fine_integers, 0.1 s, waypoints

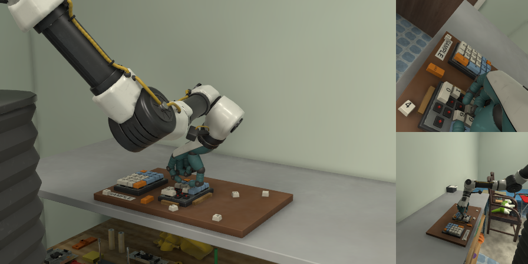R 433 -360 57, 2 3 -100, 42 91 4, 15, tips 17 26 108, 17 68 108, 7 43 74, -10 40 66, -22 39 60. Base. Camera -772 -684 485, 95 23 -22, 23 -97 -1
43263,-35952,5733,6693,30596,589,1477,1705,2573,10772,1735,6776,10776,661,4324,7384,-978,4028,6581,-2174,3871,5983,0,0,0

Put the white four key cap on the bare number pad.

37568,-34962,4898,9085,30041,84,1493,1766,2648,10684,1759,6787,10784,663,4325,7395,-988,4037,6551,-2155,3865,5985,-47,18,-8
